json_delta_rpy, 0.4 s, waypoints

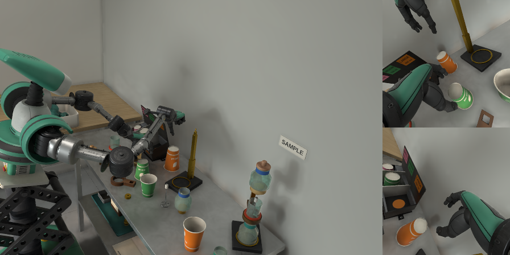R 690 -180 992, 32 11 -94, 73 61 32, 63, tips 15 8 125, 24 86 126, 7 86 126, -10 40 66, -21 39 59. L 520 -158 871, 10 -14 -99, -99 -3 -10, 77, tips 15 -1 124, 24 -93 125, 7 -93 125, -10 -40 67, -21 -39 59. Base. Camera -206 -1459 1795, 55 70 -45, 81 -57 10

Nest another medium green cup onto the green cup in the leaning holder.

{"right": {"position": {"x": 0.4, "y": 0.9, "z": 0.2}, "rotation": {"roll": 0.1, "pitch": 0.0, "yaw": 0.0}, "grip": 0.66, "thumb": {"thumb_x": 0.3, "thumb_y": 0.5, "thumb_z": 0.0}, "index": {"index_x": 0.0, "index_y": 0.5, "index_z": 0.1}, "middle": {"middle_x": 0.0, "middle_y": 0.2, "middle_z": 0.0}, "ring": {"ring_x": -0.1, "ring_y": 0.0, "ring_z": -0.3}, "little": {"little_x": -0.6, "little_y": 0.1, "little_z": -0.7}}, "left": {"position": {"x": -0.4, "y": 0.2, "z": -8.5}, "rotation": {"roll": 0.1, "pitch": 0.0, "yaw": 0.0}, "grip": 0.81, "index": {"index_x": 0.0, "index_y": -0.2, "index_z": 0.0}, "middle": {"middle_x": 0.0, "middle_y": 0.2, "middle_z": 0.0}, "ring": {"ring_x": -0.1, "ring_y": -0.1, "ring_z": -0.3}, "little": {"little_x": 0.0, "little_y": 0.0, "little_z": -0.5}}, "base": {"forward": 0.1, "left": 0.1, "turn_left": 0.0}}
